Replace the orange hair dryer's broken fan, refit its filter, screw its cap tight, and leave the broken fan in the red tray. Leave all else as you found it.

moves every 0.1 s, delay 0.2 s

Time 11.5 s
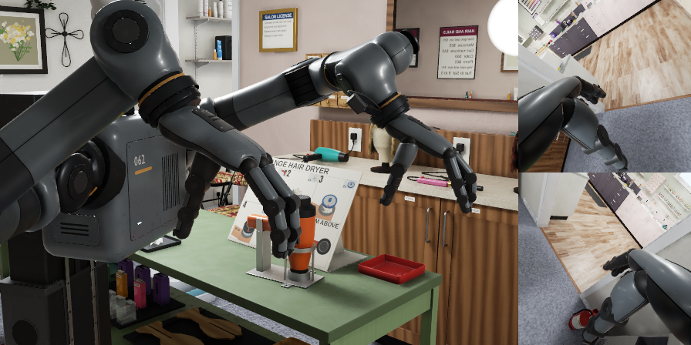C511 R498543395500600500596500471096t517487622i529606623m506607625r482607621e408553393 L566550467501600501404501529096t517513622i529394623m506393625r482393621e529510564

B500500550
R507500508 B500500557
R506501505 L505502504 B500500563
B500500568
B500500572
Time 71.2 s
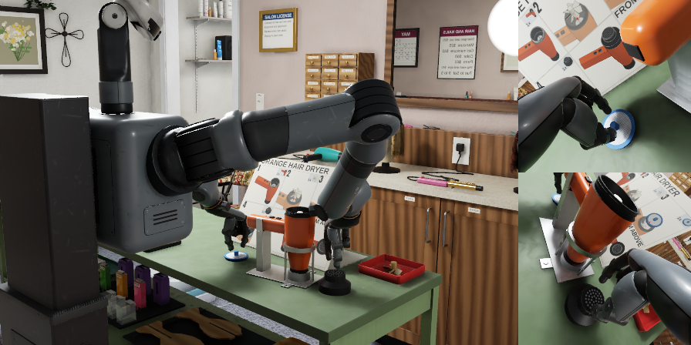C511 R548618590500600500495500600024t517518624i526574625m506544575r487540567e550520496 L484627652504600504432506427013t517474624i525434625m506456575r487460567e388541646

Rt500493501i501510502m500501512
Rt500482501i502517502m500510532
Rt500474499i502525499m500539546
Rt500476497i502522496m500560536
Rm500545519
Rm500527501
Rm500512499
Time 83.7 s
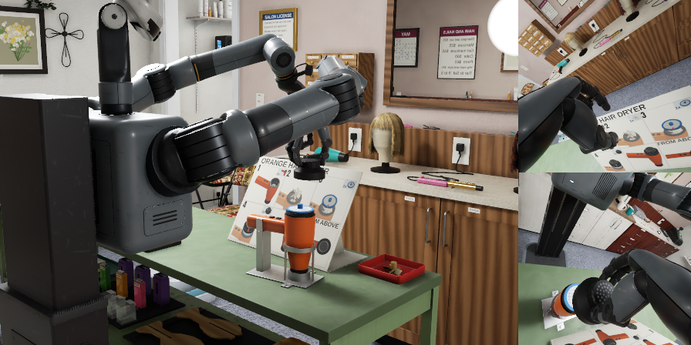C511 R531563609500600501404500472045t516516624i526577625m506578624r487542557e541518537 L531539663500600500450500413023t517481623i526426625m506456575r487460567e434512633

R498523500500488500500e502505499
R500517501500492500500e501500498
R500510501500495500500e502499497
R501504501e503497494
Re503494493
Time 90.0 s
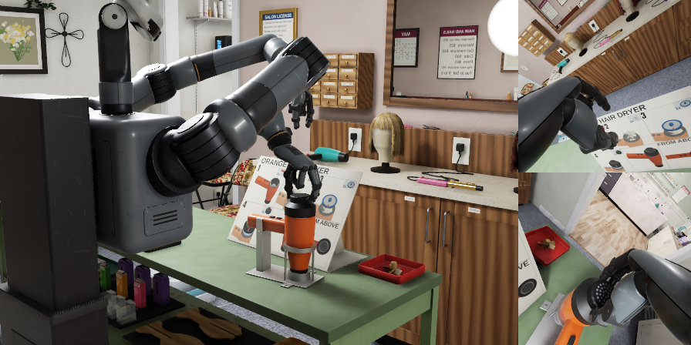C511 R529582609499600499577500436050t516512623i526578625m506579624r486543556e524500546 L532539663500600500450500413023t517481623i526426625m506456575r487460567e434512632

R500499501501470499500t501491499i501509500m500509500r500499505e506481476
R501499500502457499500t500493500i501506500m500506500r500499505
R501500500501449500500t500498500m500502500r500499505
R501501500500446500500r500499505e520489453
R502502501500445500500r500499504
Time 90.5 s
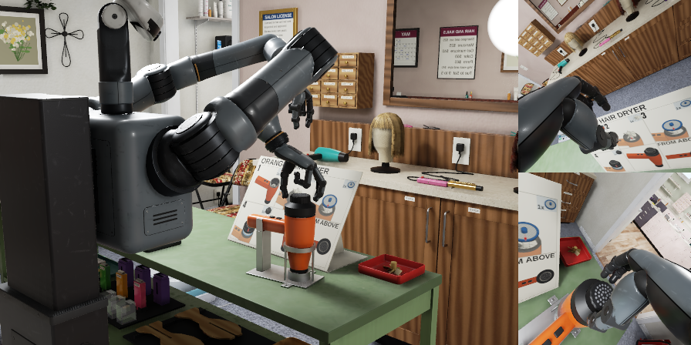C511 R528581609500600500600500503066t517505623i527586625m506588624r487541562e530495534 L532539663500600500450500413023t517481623i526426625m506456575r487460567e434512632

R502502501500445500500r500499503e521500446
R502502501500446500500t500501500r500499502
R501501500500446500500
R502501500500447500500e510506456
R502502501500455500500
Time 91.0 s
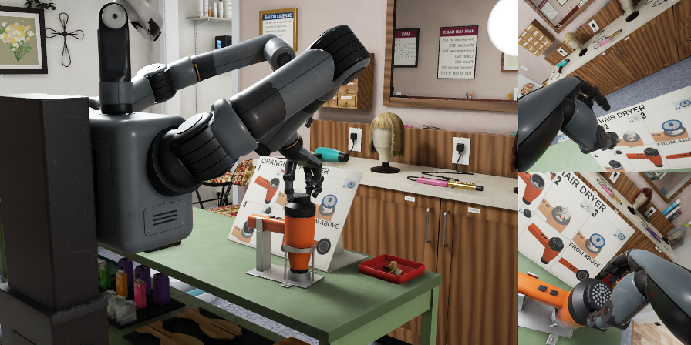C511 R528581608500600499549501587064t517506623i527586625m506587624r487540566e540498511 L532539663500600500450500413023t517481623i526426625m506456575r487460567e434512632

R502502502501464501500
R502502502500469501500
R503501502500471500500
R502501502500470500500e507512492
R502501501500470500500e515528491
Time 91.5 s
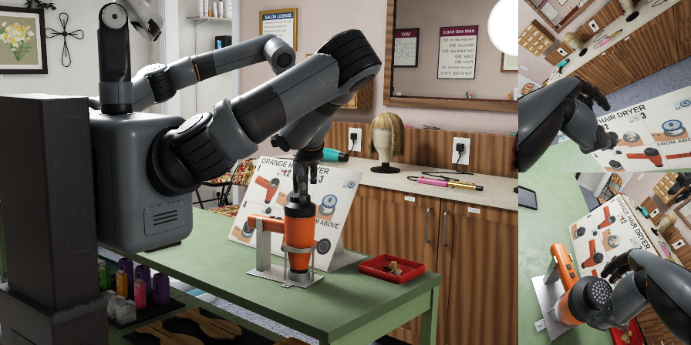C511 R528581608500600500491500600064t517506623i527586625m506587624r487540567e542499505 L532539663500600500450500413023t517481623i526426625m506456575r487460567e434512632

R502502500500469500500e516533493
R503502500499463500500e515538502
R502502501499455500500
R501502501499449500500
R500502502500446500500e498516536
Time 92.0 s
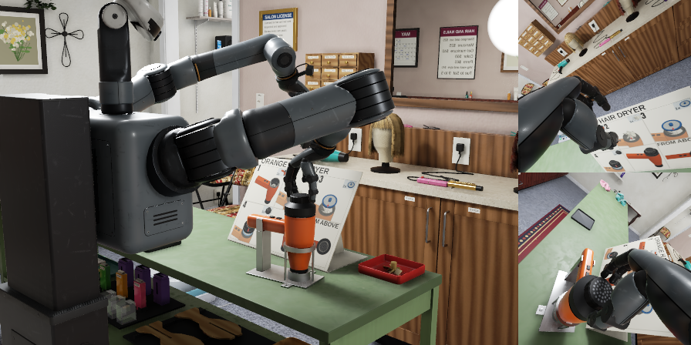C511 R529581608500600500431500572064t517506623i527586625m506587624r487540567e550519508 L532539663500600500450500413023t517481623i526426625m506456575r487460567e434512632

R500502502499445500500
R500502502499445499500
R501503501499449499500e486506540
R501502501499454499500e484497534
R501501502499468499500
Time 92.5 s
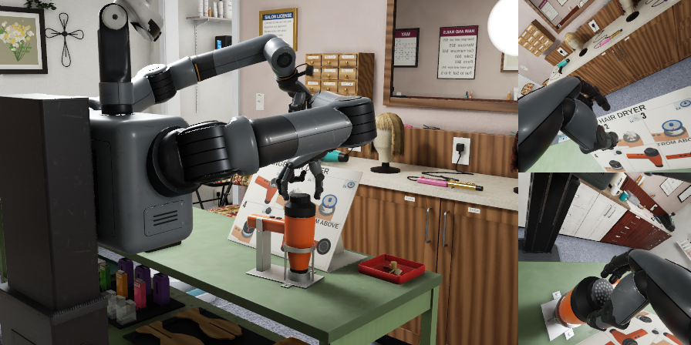C511 R528581608499600501402499480064t517506623i527586625m506587624r487540567e545528532 L532539663500600500450500413023t517481623i526426625m506456575r487460567e434512632

R501502502499486498500
hold
hold
R502502501499500500500
Re502492495
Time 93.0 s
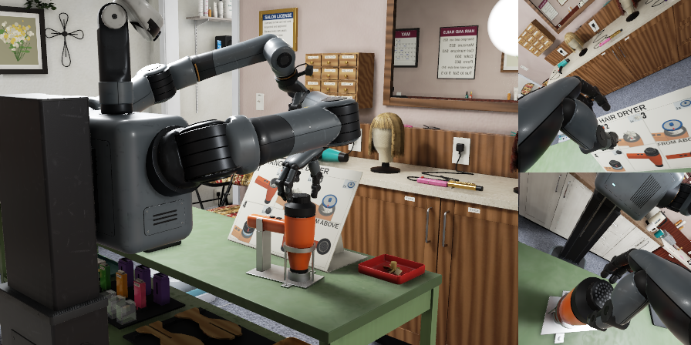C511 R528581608500600501412500453064t517506623i527586625m506587624r487540567e542528539 L532539663500600500450500413023t517481623i526426625m506456575r487460567e434512632

hold
hold
R501502502t500504500i500496500m500497500
Rt500506500i499495500m500495500
Ri499495500m500495500
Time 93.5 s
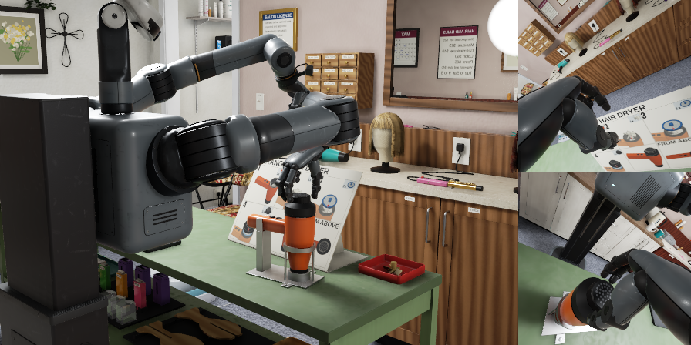C511 R528581608500600500412500453063t517507623i527586625m506587624r487540567e541528539 L532539663500600500450500413023t517481623i526426625m506456575r487460567e434512632

R501502503t500505500i499495500m500495500
Rt500504500i500495500m500495500
Rt500504500i500495500m500495500
Rt500499500i500499500m500499500
Rt500512499i500495500m500495499r500500499
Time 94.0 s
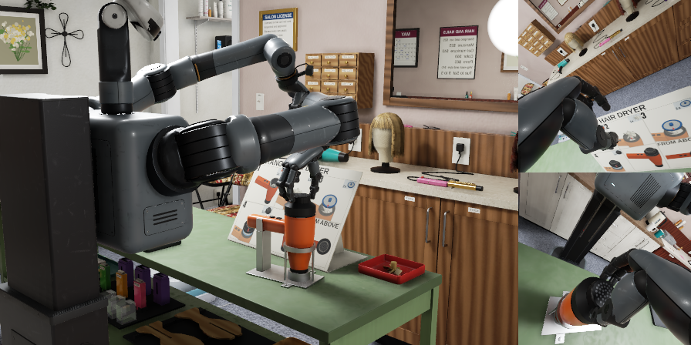C511 R528581608500600500412500453050t517513623i526578625m506579625r487540567e541528540 L532539663500600500450500413023t517481623i526426625m506456575r487460567e434512632

Rt502525495i499489498m500489497r500500497
R502502502500502500500t503535491i499484497m500484495
R502502502500513500500t503532492i499484497r500500497
R501501502500527500500t503533491i499482496m500482495r500500497
R501501502500541500500r500500497e517486459
R502501502500550500500r500500497
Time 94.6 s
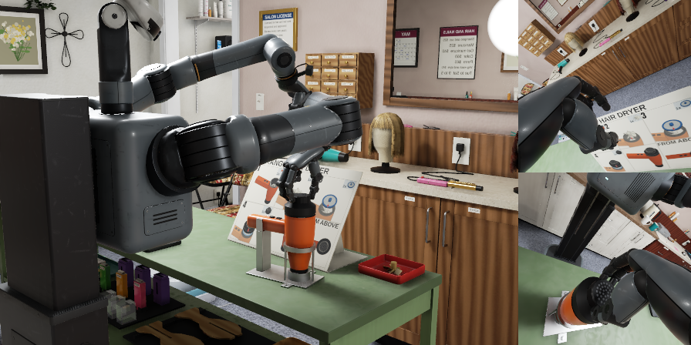C511 R528581608500600500404500472045t516516623i526577624m506579624r487540563e544528535 L532539663500600500450500413023t517481623i526426625m506456575r487460567e434512632

R502501501500554501500e514478444
R502501501501555501500t505534491r500501497
R502501501501553500500
R503501502501551500500e497470457
R502501502501544500500r500501499e491466468
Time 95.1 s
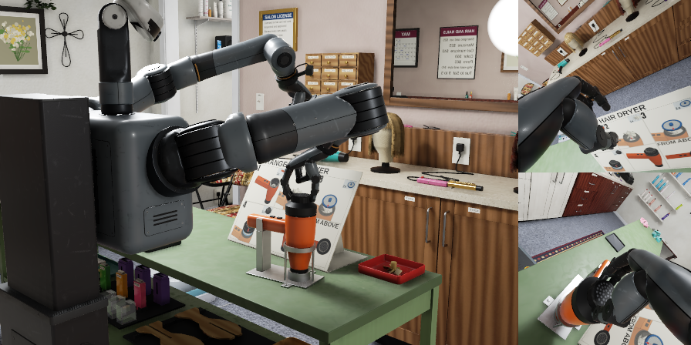C511 R528582608501600499423501564045t516516623i526577624m506579624r487541558e549519511 L532539663500600500450500413023t517481623i526426625m506456575r487460567e434512632

R502501502501537500500
R503501502501533500500e488470483
R503501502501532500500r500501499
R502501501500532500500e490479491
R502501501500532501500
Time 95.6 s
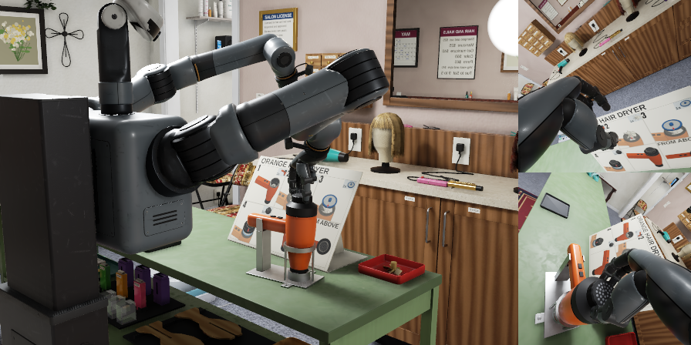C511 R528582608500600499485501599045t517516623i526577624m506578624r487542557e545504504 L531539663500600500450500413023t517481623i526426625m506456575r487460567e434512632

R502501502501534501500
R502501502501540500500e497496504
R501501502501547500500
R501501503501552500500e490488527
R501502503501554500500
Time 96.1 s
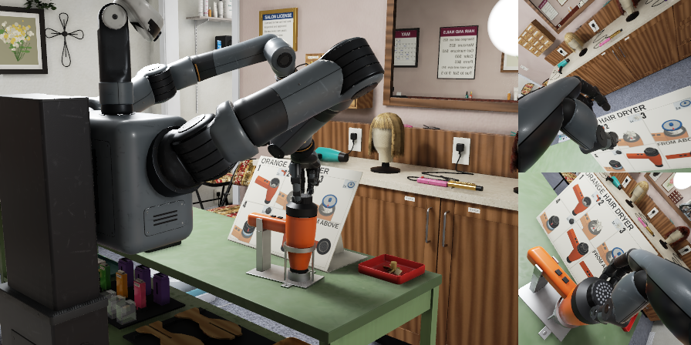C511 R528582608499600499562501579045t517516623i526577624m506578624r486543556e543502509 L532539663500600500450500413023t517481623i526426625m506456575r487460567e434512632

R501502503500554500500e480486541
R500502503500555500500
R500502502500556500500e477494541
R500502501499555500500
R500502501499552500500
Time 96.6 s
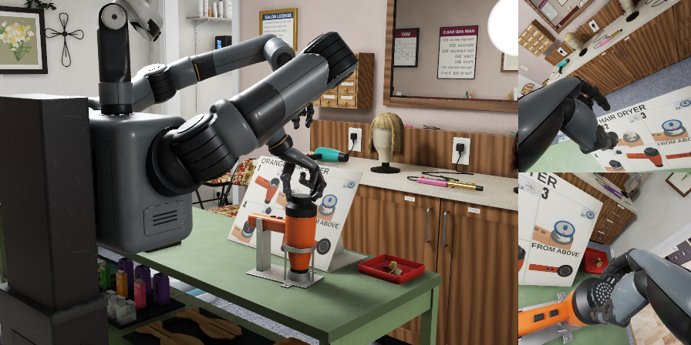C511 R529582609499600501599501487045t516516623i526577624m506578624r486543556e533499532 L532539663500600500450500413023t517481623i526426625m506456575r487460567e434512632

R500502501499547500500e483503525
R500502501499531501500
hold
R499502500500502500500
Rt506534491
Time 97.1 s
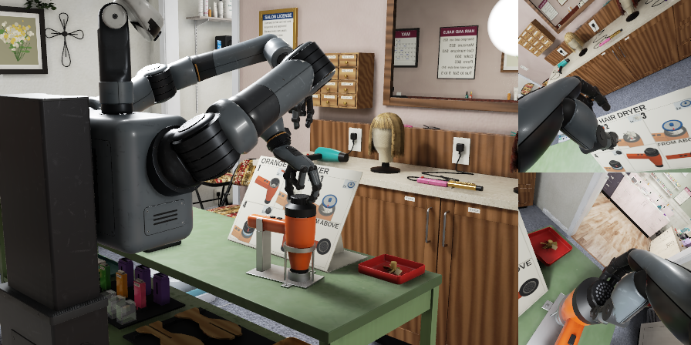C511 R529582609500600500577500436045t516516623i526577624m506578624r486543556e527503545 L532539663500600500450500413023t517481623i526426625m506456575r487460567e434512632

hold
R501502502
hold
Rt502521496i499489499m500490498
R501501501t500504500i500498500m500498500
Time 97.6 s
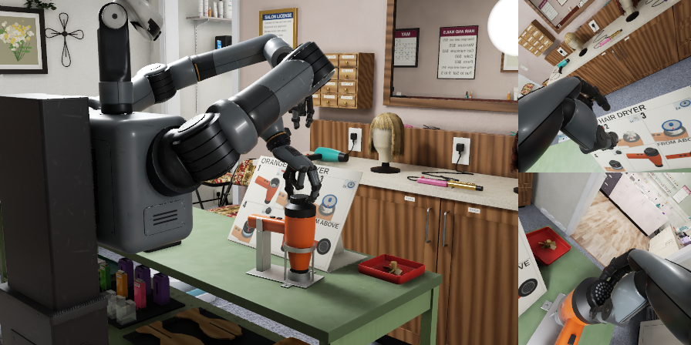C511 R529582608500600500577500436046t518515624i526577625m506579624r486543556e527503545 L532539663500600500450500413023t517481623i526426625m506456575r487460567e434512632

Rt500499500i500501500m500501500
R501501502t500499500i500501500m500502500
Rt500499500i500502500m500502500
Rt500498500i500502500m500502500
R500501501500495500500t500492500i501508500m500507500r500499503
R500501501500481500500i501509500m500508500r500498506
R501501501500466500500i500505500m500505500r500497507
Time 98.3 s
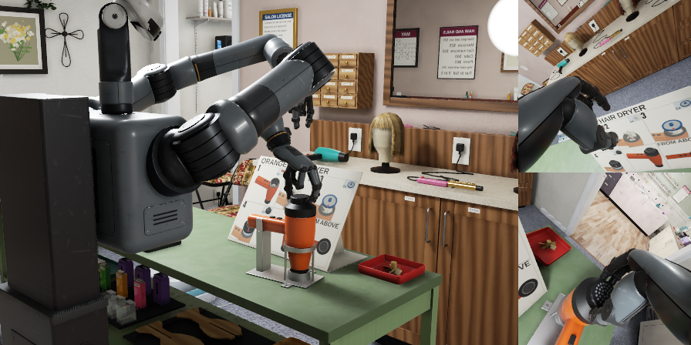C511 R529582609500600500579500439055t517511624i527582625m506583625r486542557e527502545 L532539663500600500450500413023t517481623i526426625m506456575r487460567e434512632

R502501501500455500500t500499500m500501500r500499506e514484466
R502501501500449500500r500500504
R501501501500447500500
R501501500500446500500r500500502e520496449
R502501500501447500500t499500500
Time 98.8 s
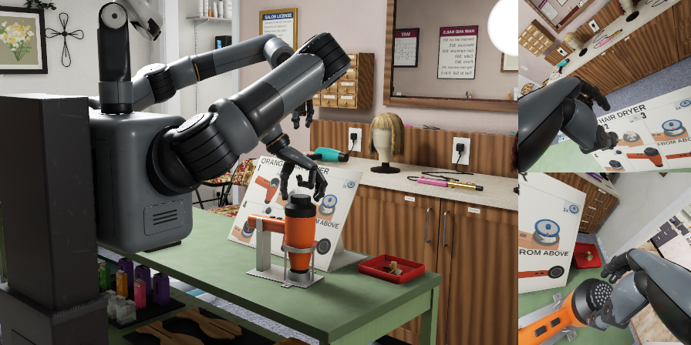C511 R528582609500600499599500517064t517506624i527587625m506587625r487540565e536499529 L532539663500600500450500413023t517481623i526426625m506456575r487460567e434512633

R502502500501447500500e516504447
R502502500500447500500
R502501501500450500500
R502502501500457500500e501498472
R502502502500463500500
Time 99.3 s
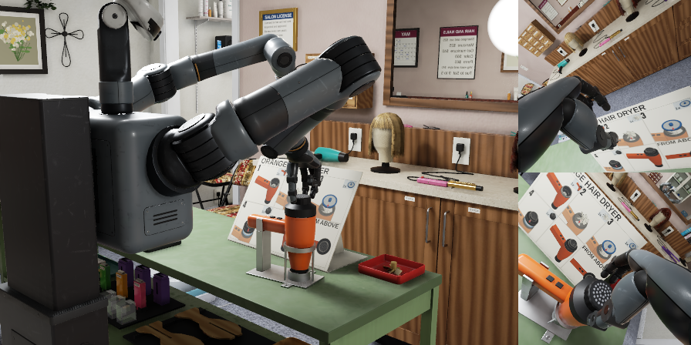C511 R528582608500600499540501592064t517506624i527587625m506587625r487540567e543502507 L532539663500600500450500413023t517481623i526426625m506456575r487460567e434512633

R502501502500466501500e495491489
R502501502500468501500e500500492
R502501502500469500500e509516491
R502502501500470500500e514528492
R502502500500465500500e515537497
